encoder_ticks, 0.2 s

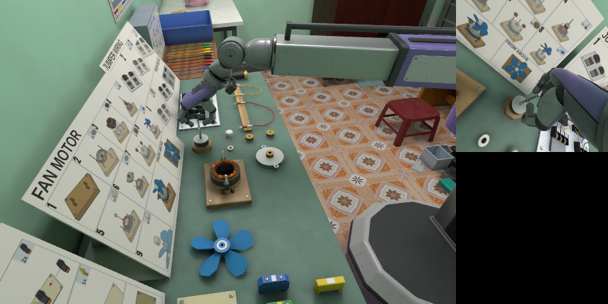R joints 12 94 250 9 -58 -15, 875 -135 79, 0 0 -100, 100 1 0, 8, tips 17 28 104, 18 67 105, 7 36 87, -9 31 79, -18 32 70. Torso joints 532. Base. Camera 816 528 538, -2 -76 -65, -99 9 -7
2185,3116,250,2151,1391,1876,8,17,28,104,18,67,105,7,36,87,-9,31,79,-18,32,70,532,0,0,2048

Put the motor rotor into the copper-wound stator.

2185,3110,249,2151,1396,1875,9,17,28,104,17,67,105,7,37,87,-9,31,78,-18,33,71,532,0,0,2048
